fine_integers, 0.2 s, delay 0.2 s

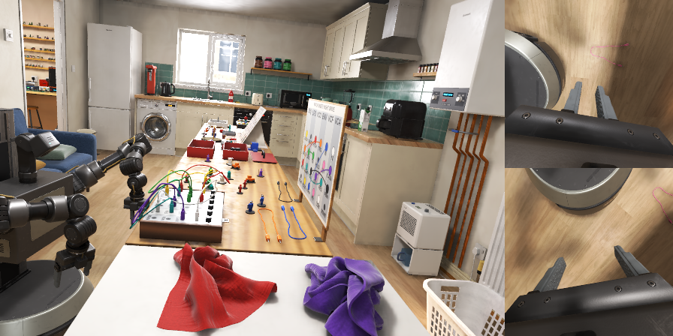R 396 -257 514, -25 14 -96, 50 87 0, 90. L 402 251 513, 0 0 -100, 100 4 0, 26. Base. Camera 1051 -1260 1215, -7 97 -23, 99 10 10
39555,-25678,51417,-7355,-27612,-1079,9043,40168,25078,51296,-21787,-22624,25,2632,0,0,0

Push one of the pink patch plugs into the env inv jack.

39581,-25663,51369,-7374,-27594,-1080,9043,41814,26508,43251,-23970,-20286,41,2632,11,0,0
